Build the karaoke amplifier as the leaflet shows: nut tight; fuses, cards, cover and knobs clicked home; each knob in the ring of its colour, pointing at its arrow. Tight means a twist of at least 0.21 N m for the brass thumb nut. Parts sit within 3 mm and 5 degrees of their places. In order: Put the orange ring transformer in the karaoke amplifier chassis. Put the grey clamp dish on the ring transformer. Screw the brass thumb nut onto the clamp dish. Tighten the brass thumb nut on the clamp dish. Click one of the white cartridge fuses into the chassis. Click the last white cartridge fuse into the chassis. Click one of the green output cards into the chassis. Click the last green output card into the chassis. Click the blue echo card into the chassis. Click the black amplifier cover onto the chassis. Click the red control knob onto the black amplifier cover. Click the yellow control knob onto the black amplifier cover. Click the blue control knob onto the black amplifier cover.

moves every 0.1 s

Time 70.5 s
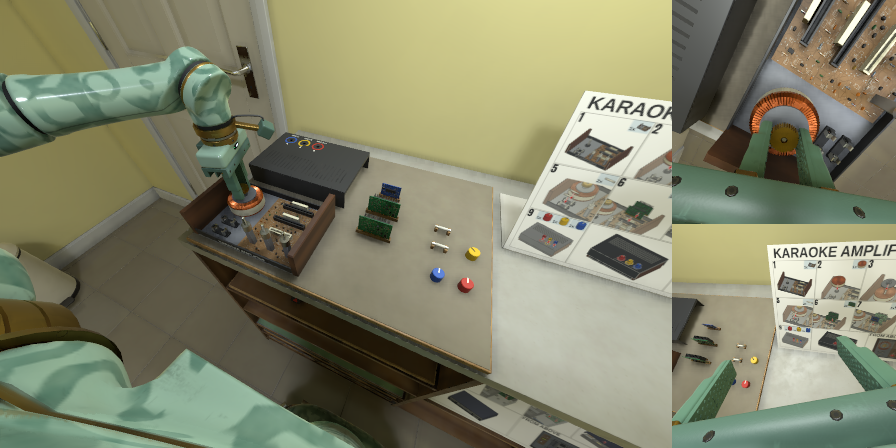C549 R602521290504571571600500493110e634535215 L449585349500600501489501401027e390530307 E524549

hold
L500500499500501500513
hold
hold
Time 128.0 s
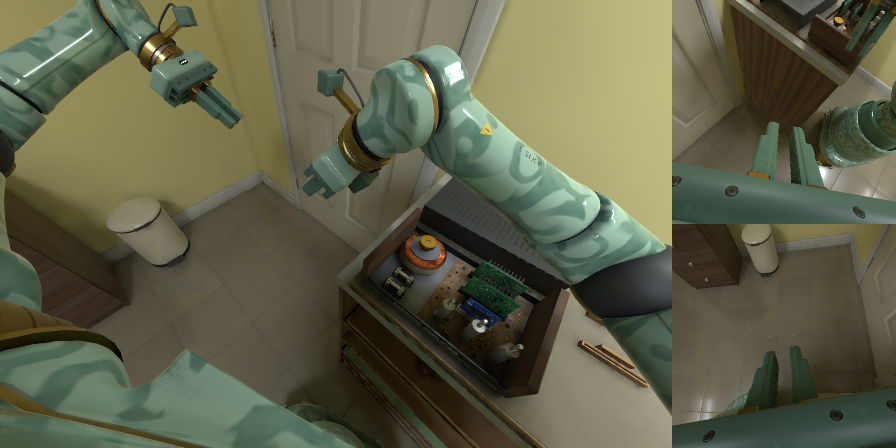C549 R491563329446577535555500583015e578553278 L451554367569571484476501403014e391534310 E524549

hold
hold
hold
hold
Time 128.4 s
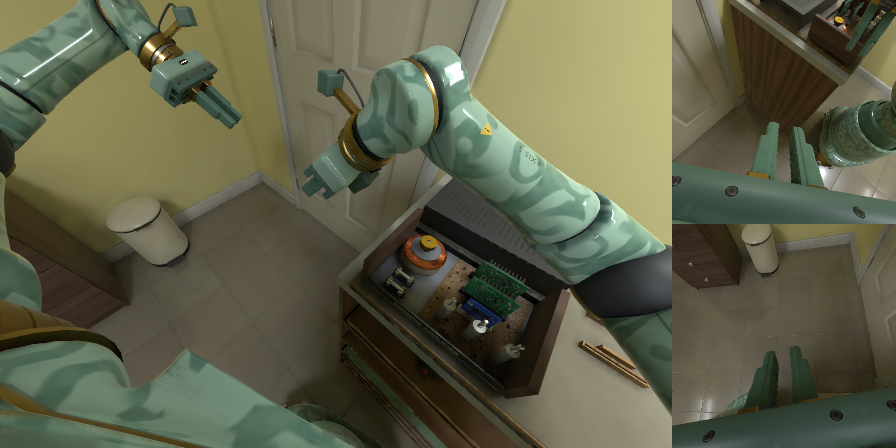C549 R491563328446577535555500583015e578553277 L451554367569571484476501403014e391534309 E524549

E487500
E460500
E425501
E393501
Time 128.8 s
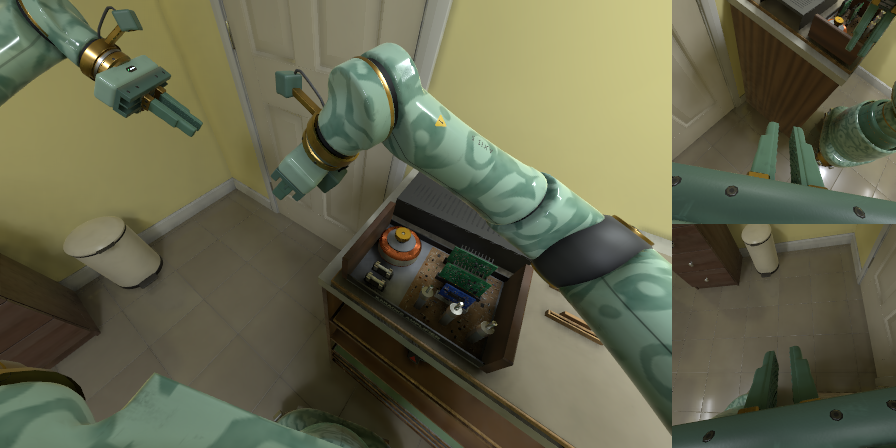C549 R474563325441577525539500592015e568553290 L427554355571571496494500400014e379534288 E514549

E371502
E364501
E374501
E399501
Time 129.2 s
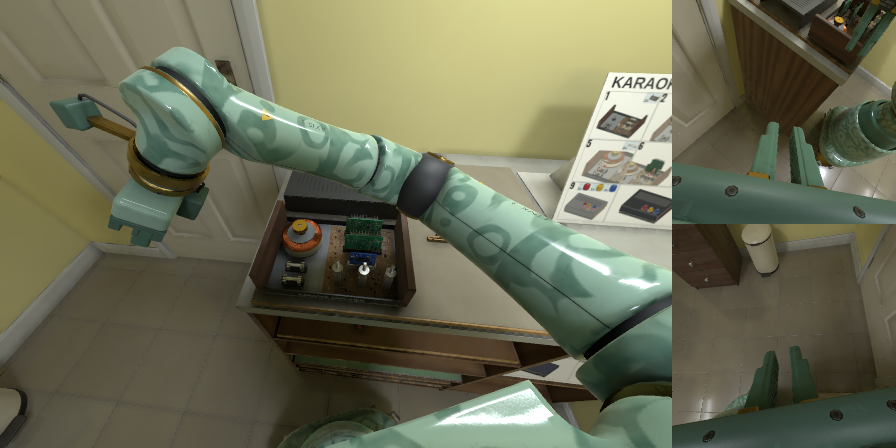C549 R434563301436577494492500600015e533553315 L378554306564571530542500409014e367534224 E486550

E436501
hold
hold
hold
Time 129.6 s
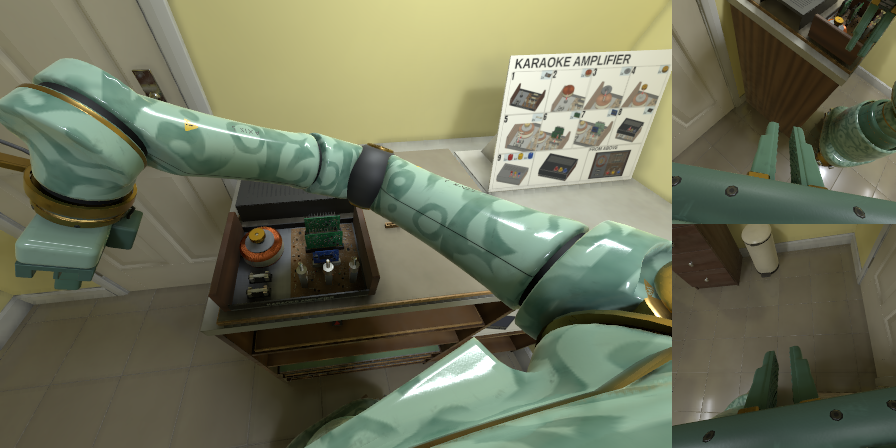C550 R420563284439577480470500595015e514553319 L365554277556571543561500420014e372534195 E473550

hold
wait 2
R505501509501501499486 L511502506498493501486
R511502520502501498500 L523505512495486502500
R517503530503502497500 L535506518493479502500
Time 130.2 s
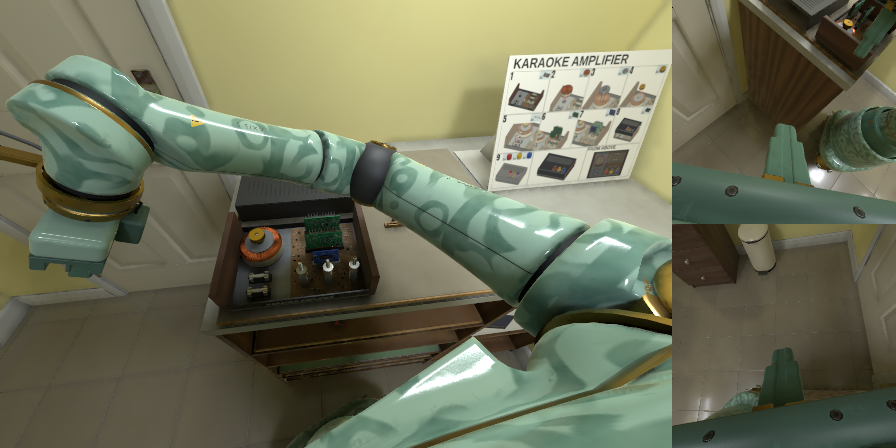C550 R422564288440578482471499596000e517552321 L369555279551573546568499427000e373534192 E473550

R520504537503502496500 L541507522491475502500
R523505542503503496500 L546509525490471501500
R524505547504503496500 L550510526489469500500
R525505547504503495500 L552509526489469499500
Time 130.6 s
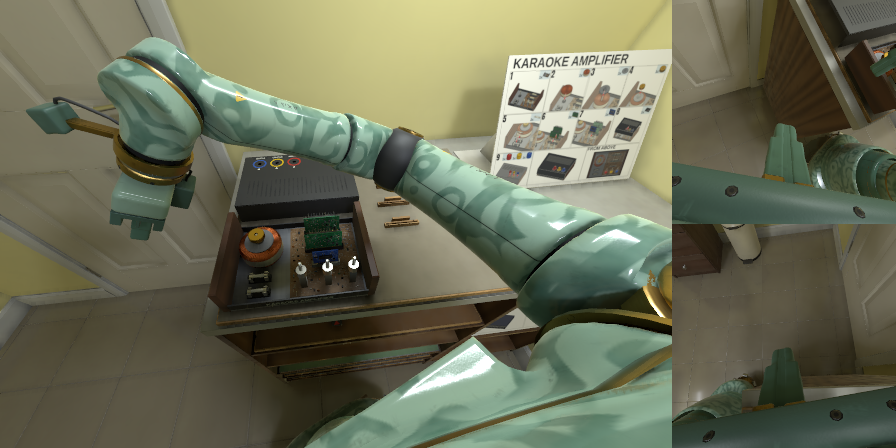C550 R431566305443581488474496597000e527550327 L388559290530581551591491460000e372535193 E473550

R525505547504503495500 L551509525490469497500
R525506547504503495500e523495509 L550510525490469496500
R525506547504503495500e521495507 L551510524490469494500e504493553
R525505547504503495500e519493506 L552509524491468493500
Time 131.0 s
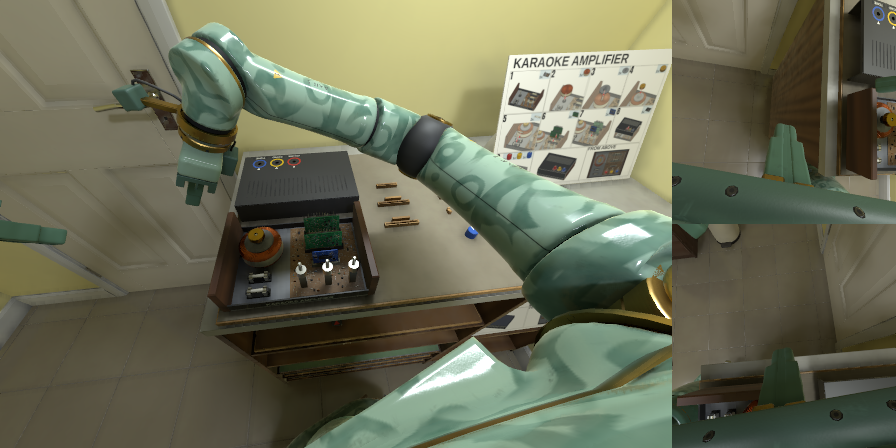C550 R440568323448585494477493597000e537547331 L406562299514587548599485498000e372533211 E473550

R525505547504503495500e518490506 L552509524492468492500
R525505547504503495500e516492505 L552509524493468492500
R525505547504503495500 L552509524494469491500
R526505547504503494500 L554508525496469490500
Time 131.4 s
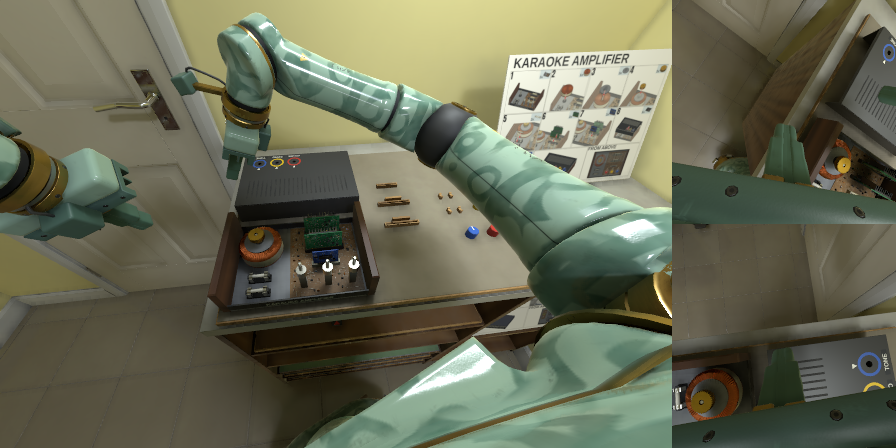C550 R452570345455589502481489598000e544544333 L431567311503591541584475549000e381532237 E473550

R525505546504503495500 L553509524497469489500
R524504546504503495500 L553509524498469489500
R525505547504503495500 L553509524499469488500
R525504547504504495500 L553508525501469488500
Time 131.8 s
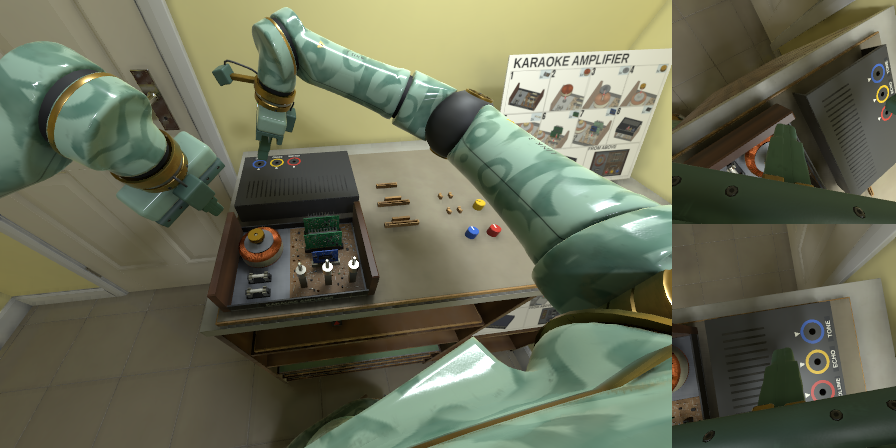C550 R462572365462592508484485598000e548540334 L453571321500592538549467580000e396534258 E473550

R525505546504504495500 L553508525502469489500e546506536
R523505544504503495500 L552509525503470490500e547497531
R522507541504502495500 L549510524505472490500e545491525
R518509533504502496500 L540512520505477492500e538494518
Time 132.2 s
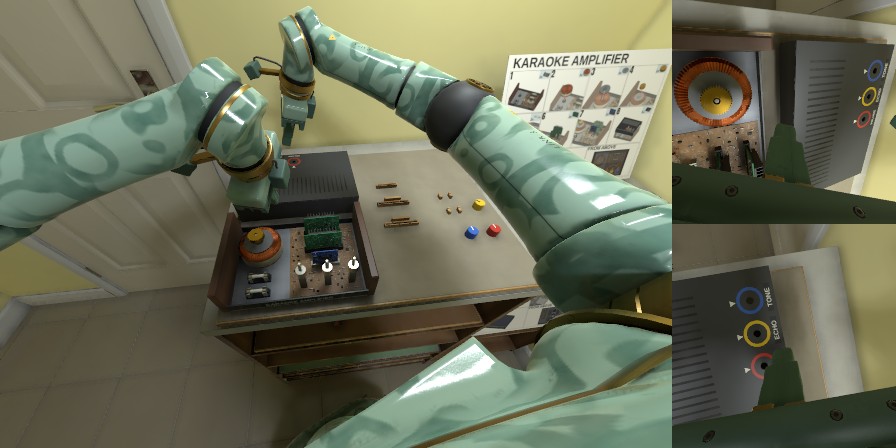C550 R472575384469594514487482597000e546537334 L474575332497591541506460591000e415534271 E473550

R513511523503502497500 L529512515504482494500e529498512
R506508512 L515508508503490497500e515500506
hold
hold
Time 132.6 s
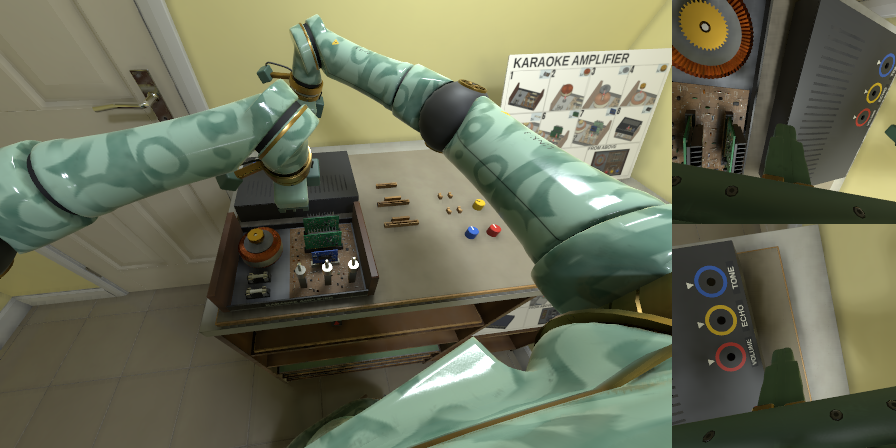C550 R476579391472595516488480597000e544537333 L482579336494590543489456589000e424533275 E473550

hold
hold
hold
R500507498 L500508501
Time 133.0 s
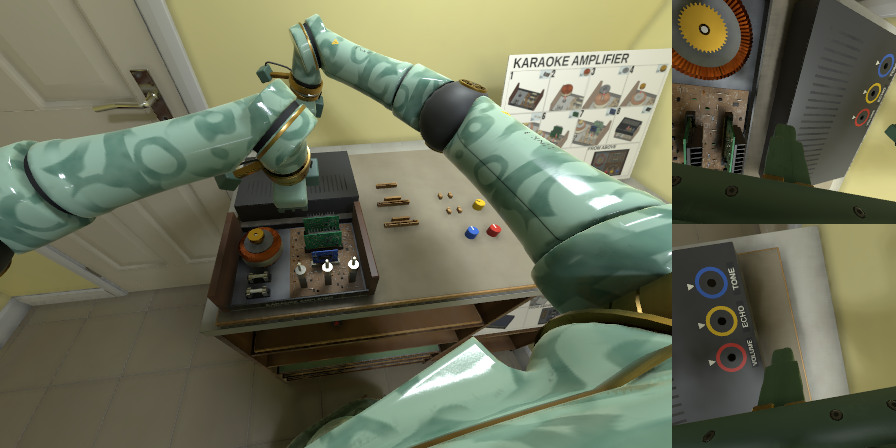C550 R475578391472595517488479597000e544537333 L482579336495590544489456589000e423533275 E473550

R500515497 L499516501
R500521497 L499520502e500509500
R500520497 L499520502e500504500
R500516495 L500516503500500499500e501503500
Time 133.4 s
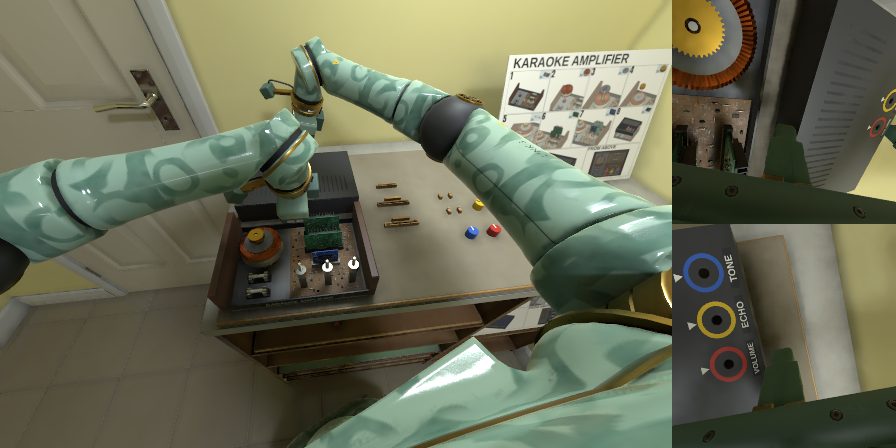C550 R475587390472595517488480597000e545542333 L482588337495590543489456589000e424537275 E473550

R501511494 L500511503
R501505496 L499505502
hold
hold
hold
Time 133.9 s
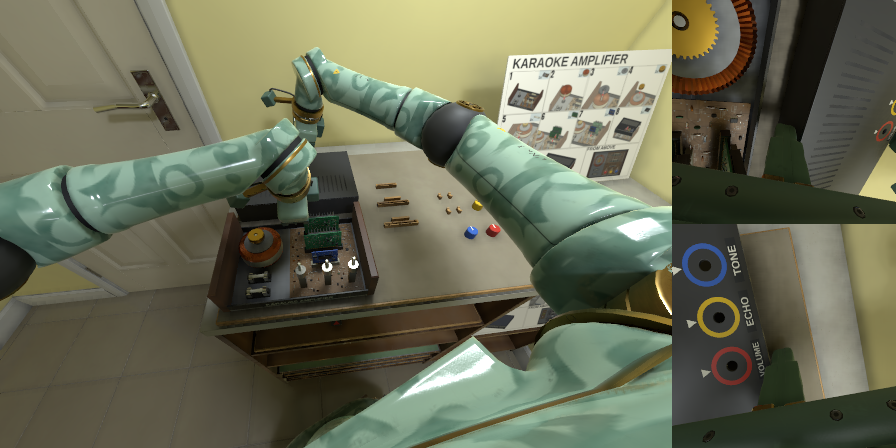C550 R476589388472595517488480597000e547544333 L482590338495590543489456589000e424538275 E473550

R500499496 L499500504
R501499492 L499500508
R501500493
R500499493 L499499506
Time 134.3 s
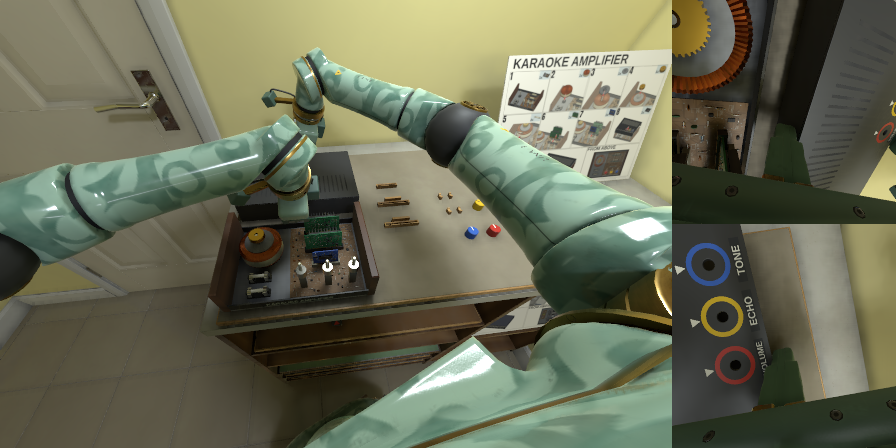C550 R476589388472594518489478597000e548544334 L482590339496591542489458590000e425538275 E473550

R499493493 L499493506
R499485494 L499485506
R499476494 L499475506
R499470493 L498468505
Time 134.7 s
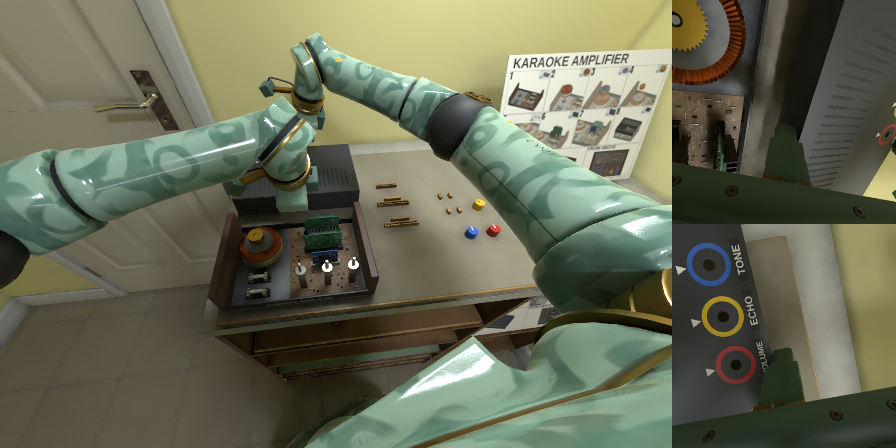C550 R476582388472594518489478597000e548541334 L482584339495591541489459590000e425535275 E473550

R498464493 L498461505
R500461492498501500500 L498458504502501501500
R506465488498508500500e507486501 L493462500501508500500
R514472484498516500500 L488470495500517500500
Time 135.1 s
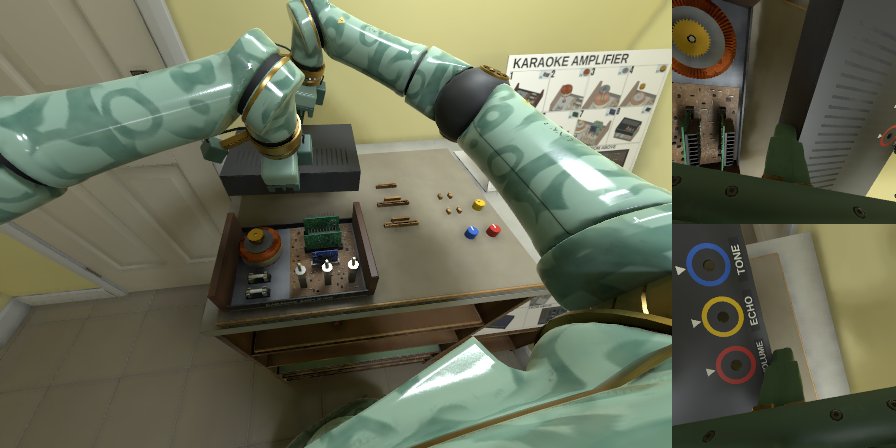C550 R477569387473594519494478597000e549534334 L481571338497592540493460591000e424526274 E473550

R518482480497521500500 L483479493499522500500
R520488476497524501500 L482485493498525500500
R520492473497525501500 L483489494498526500500
R519494472497525501500 L483491495498526501500
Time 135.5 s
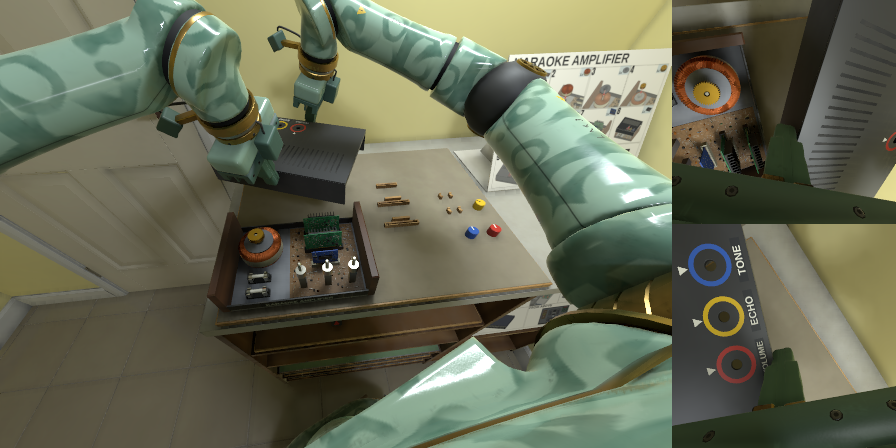C550 R488564379481595526531480593000e559532334 L472565333510594532528467590000e413524269 E473550

R518495470497525501500 L484492497498526501500
R518496468497525502500 L486493498498526501500
R516497467497525502500 L488494499498526501500
R515497466497525502500 L489495500498526502500
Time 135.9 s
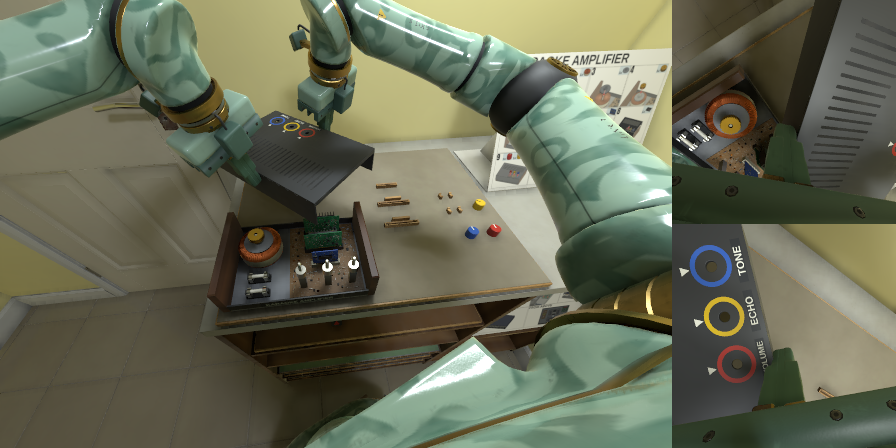C550 R496563369489595530563483576000e568532334 L465564331517596520560474576000e409522266 E473550

R513498464497525502500 L491496502498526502500
R512498463497525502500e509493498 L493496502499527502500
R510499463498525502500e505489498 L495496503499526502500
R509499462498525502500e504488498 L496496504499526503500
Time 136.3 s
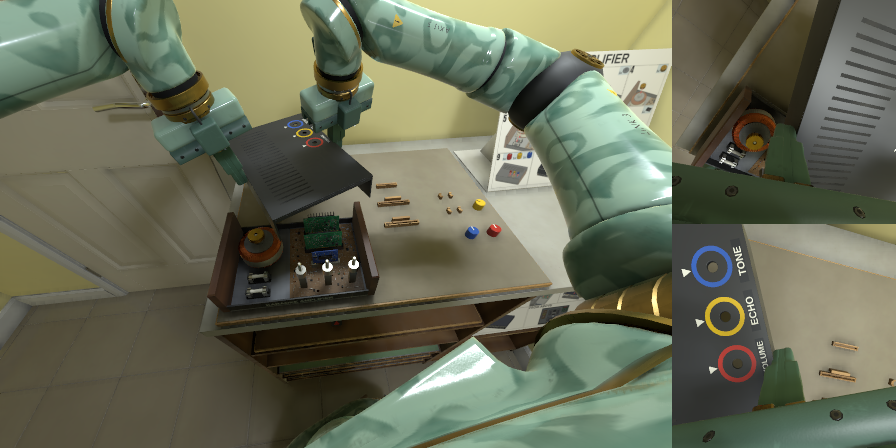C550 R502563357497595530584486552000e573529333 L461564331517598510582480554000e410519266 E473550

R507498462499525502500e502486498 L499496504500527503500
R505498461499525502500e497488499 L501497504500527503500
R503498461499526502500e494490500 L503497504500527503500
R501499462499525502500e491488500 L504497504500526503500
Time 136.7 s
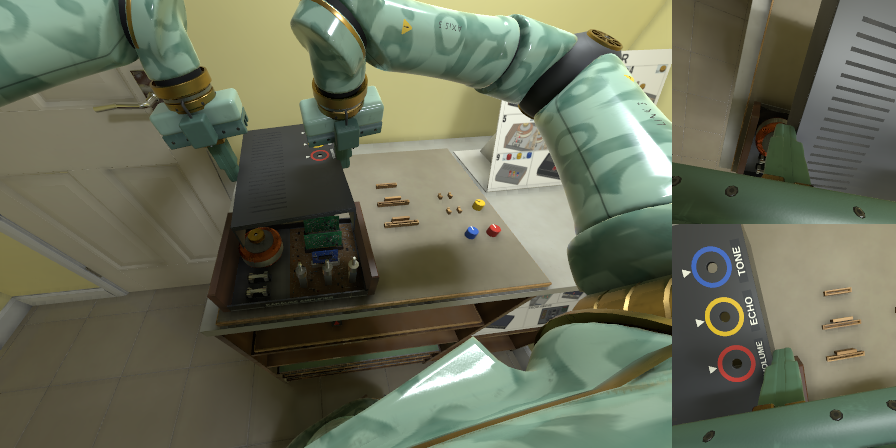C550 R506563341507596529598489514000e573524332 L458564333511599501598488516000e416516269 E473550

R499499463499525503500e490487500 L507497505500526503500
R497498463499525503500e486488500 L509497505501526503500
R495498463500525502500e483489501 L511498503501527503500
R493497464500525502500e479491501 L512497503502527503500
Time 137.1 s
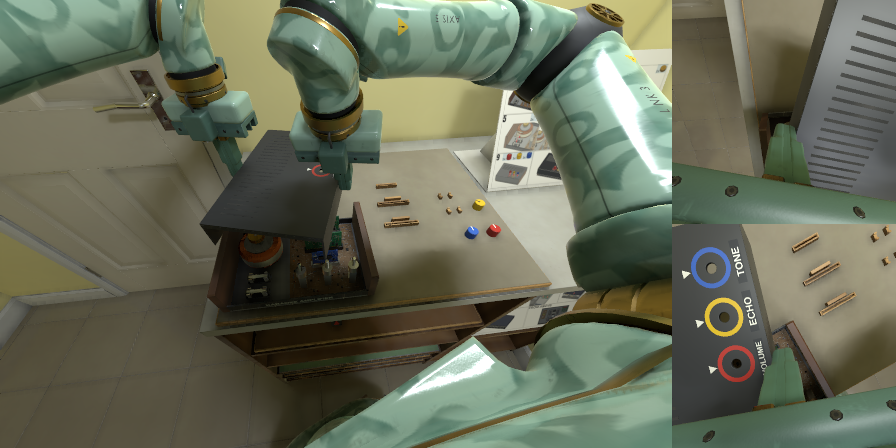C550 R506563328513596525598491483000e568519332 L458564336505600499599495484000e424514271 E473550

R491498465501525503500e476494501 L514498502502526503500
R490498466501526503500e475496501 L515497502502526503500
R488498468501525503500e473499501 L517498501502526503500
R486497469501525503500e471500500 L519498500502527503500
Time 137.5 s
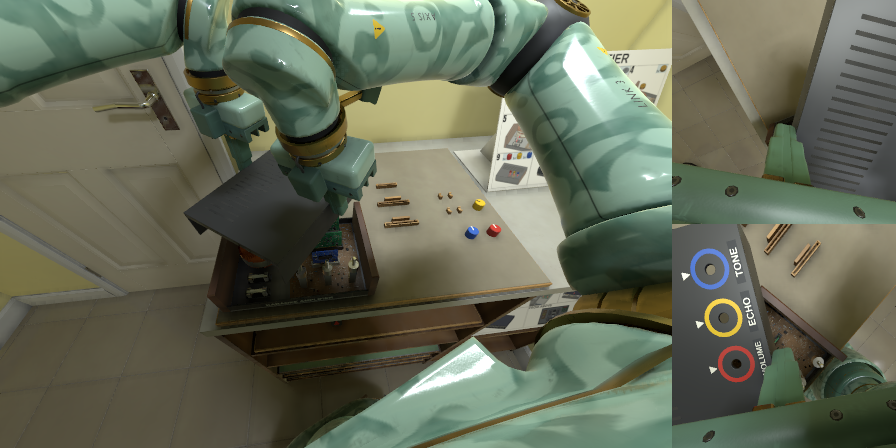C550 R503563312520596519583494445000e558517332 L462563338497600502584504446000e429512273 E473550

R485498470502525503500e470501499 L520498498502527503500
R484498472502526503500e470499497 L521498497502527502500
R483498473502526502500e471500497 L523498495503526502500
R482499475502526502500 L524499493503526502500
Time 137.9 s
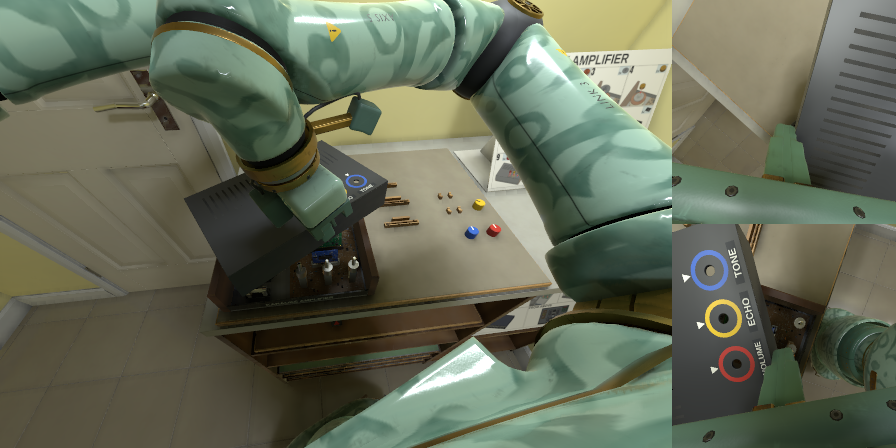C550 R498563301523596513561496421000e547518332 L467563339494599508562510422000e432511273 E473550

R481499477503526502500 L525498492503526502500
R480499480503525502500 L525498490503526501500
R482501483503523502500 L524501488503524501500
R483504486502520502500 L522504487502521501500
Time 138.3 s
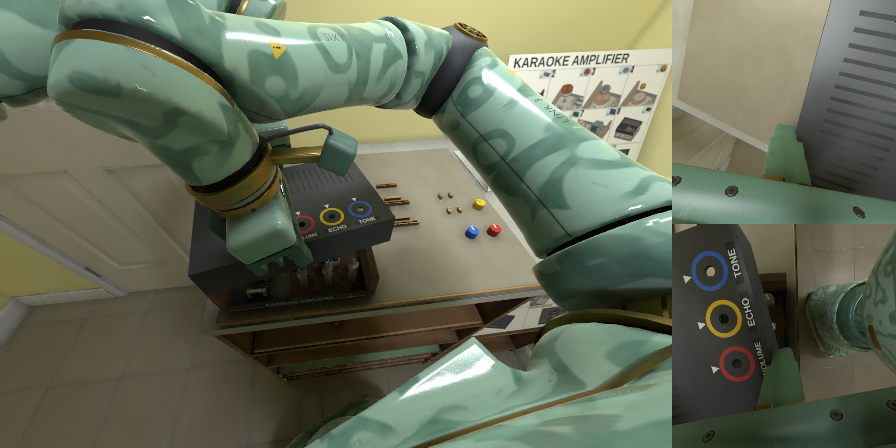C550 R492563291526596507530499405000e535523330 L475563337495598517531518407000e432510273 E473550

R486509491502516501500 L518510488501517500500
R489513495502513501500 L515513489500514500500
R493509499502508501500 L510509490499508500500
hold
